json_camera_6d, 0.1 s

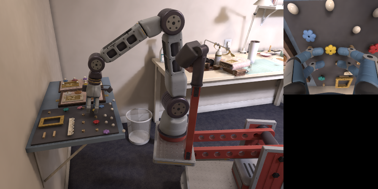R -253 81 1062, -19 90 39, 24 42 -87, 32, tips 19 -24 131, 18 24 131, -18 23 130, -18 -24 131. Base. Camera 1382, 0 -90 -44
{"arm": {"position": [-0.253, 0.081, 1.062], "rotation": [0.953, 0.073, 0.294, 0.238, 0.422, -0.875], "gripper": 0.032, "thumb": [0.019, -0.024, 0.131], "index": [0.018, 0.024, 0.131], "middle": [-0.018, 0.023, 0.130], "ring": [-0.018, -0.024, 0.131]}, "base": [0.000, 0.000, 0.000]}

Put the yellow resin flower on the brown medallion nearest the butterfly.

{"arm": {"position": [-0.253, 0.082, 1.062], "rotation": [0.953, 0.073, 0.294, 0.238, 0.422, -0.875], "gripper": 0.020, "thumb": [0.019, -0.017, 0.131], "index": [0.018, 0.017, 0.131], "middle": [-0.018, 0.017, 0.131], "ring": [-0.018, -0.017, 0.131]}, "base": [0.000, 0.000, 0.000]}
